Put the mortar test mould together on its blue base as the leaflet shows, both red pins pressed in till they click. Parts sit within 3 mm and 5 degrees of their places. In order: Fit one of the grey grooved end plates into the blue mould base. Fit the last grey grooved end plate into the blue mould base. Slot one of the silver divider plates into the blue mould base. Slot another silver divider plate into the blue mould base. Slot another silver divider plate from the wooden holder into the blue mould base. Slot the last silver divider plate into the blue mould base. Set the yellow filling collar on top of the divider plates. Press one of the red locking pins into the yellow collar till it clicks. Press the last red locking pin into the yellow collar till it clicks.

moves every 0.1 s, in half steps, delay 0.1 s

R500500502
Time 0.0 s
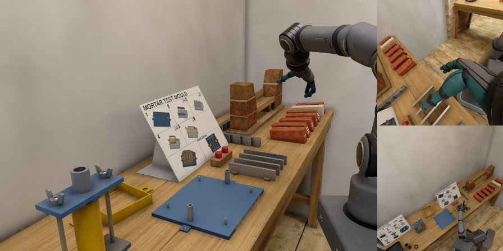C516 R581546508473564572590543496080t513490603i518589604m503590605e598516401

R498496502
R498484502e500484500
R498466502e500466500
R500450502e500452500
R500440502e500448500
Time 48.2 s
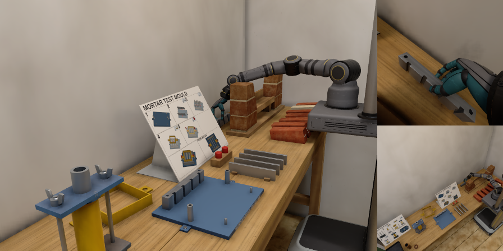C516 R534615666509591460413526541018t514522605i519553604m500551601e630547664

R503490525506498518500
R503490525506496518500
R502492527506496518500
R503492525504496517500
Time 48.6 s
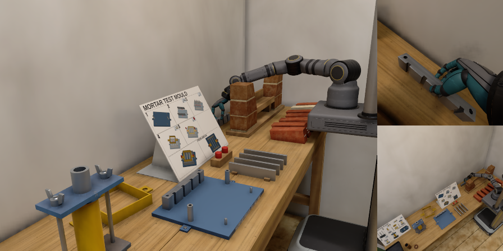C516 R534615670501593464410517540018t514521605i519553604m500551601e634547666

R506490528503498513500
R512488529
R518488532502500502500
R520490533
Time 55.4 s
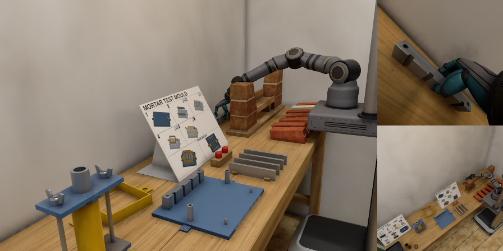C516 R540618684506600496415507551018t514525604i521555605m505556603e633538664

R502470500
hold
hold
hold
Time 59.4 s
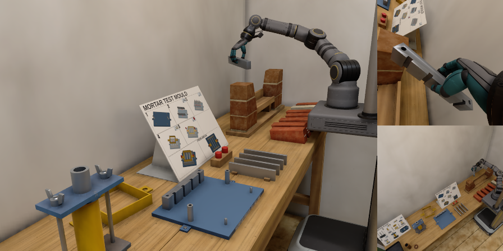C516 R563540677505600501405505470018t513525604i521555605m505556604e657516667

R524490438498456500500
R521488441498458500500
R515490458498470500500
hold
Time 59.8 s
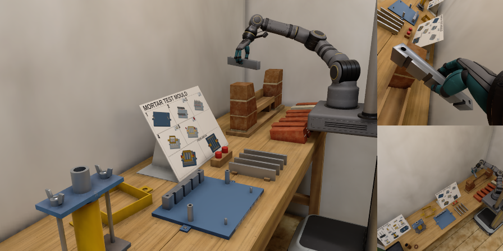C516 R567540666505600501416505446018t513525604i521555605m505556604e658518669

hold
hold
hold
R509490477500486500500
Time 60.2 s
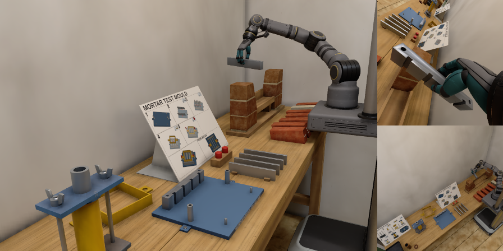C516 R568540664505600501420505440018t513525603i521555605m505556604e657519669

R516490454500470502500
R522490437498458502500
R522490435498456500500
R522492437498454500500
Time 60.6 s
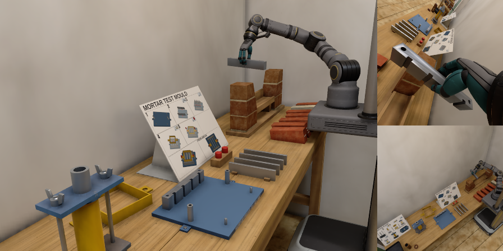C516 R569540657504600502430504429018t513525603i521555605m505556604e657519669

R522494437498454500500
R524494438498456500500
R524496436498456500500e480514500
R524496436498456500500
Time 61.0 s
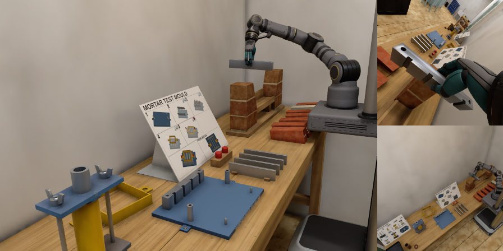C516 R573541646504600502452504412018t513525603i521555605m505556604e654521669

R522498437498456500500
R521498439498456500500
R522498437498456500500
R522500437498456500500
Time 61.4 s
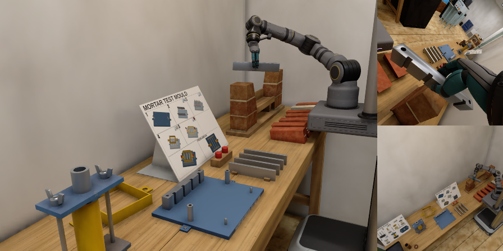C516 R577542634504600502478503402018t513525603i521555605m505556604e650523669

R522502437500456500500
R521504439500456500500
R521506439498456498500
R521508439498456498500
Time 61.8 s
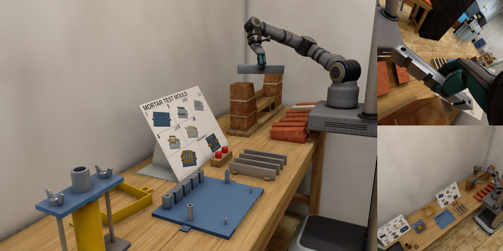C516 R580544623503600503506503400018t513525603i521555605m505556604e645524667

R523512439498456498500e461518483
R523514441498456500500e461516481
R520516443498456500500
R520522443500456500500
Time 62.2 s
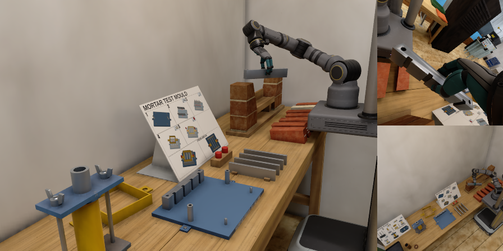C516 R584548612503600503533502406018t513525603i521555605m505556604e638527664

R520526443500456500500
R520534445500456498500
R519542447498456498500
R519556449498456498500
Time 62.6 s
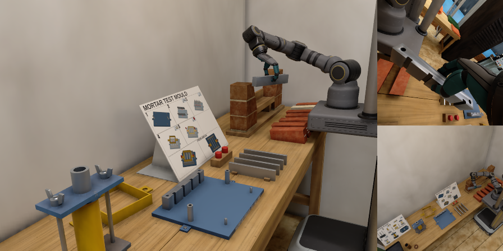C516 R587555601502600504558502419018t513525603i521555605m505556604e631529660

R519572451498456500500e461538473
R517590457500460500500e466548478
R514602464500466500500
R511608476500476500500
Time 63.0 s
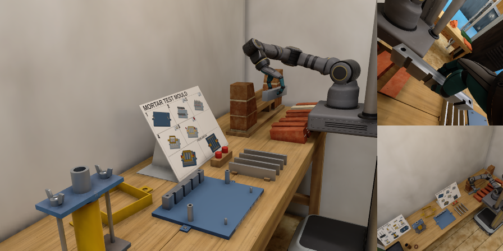C516 R589569592502600504578501437018t513525603i521555605m505556604e624536655

R507602485500484500500
R506582493
R504556499
R502526500
